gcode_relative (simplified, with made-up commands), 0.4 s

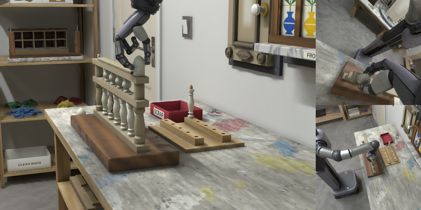R 511 -350 240, 28 -12 -95, -87 38 -31, 22, tips 12 21 104, 20 55 105, 6 56 105, -8 36 47. Base. Camera 166 -1393 364, 34 92 -20, 94 -35 0

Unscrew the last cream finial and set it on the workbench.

G91 G1 X-0.2 Y-0.2 Z0.0 A0.1 B0.1 C-11.1 S27.5
M100 (thumb) -1.2 -18.3 4.2
M100 (index) 1.4 10.7 1.9
M100 (middle) 0.5 11.5 2.9
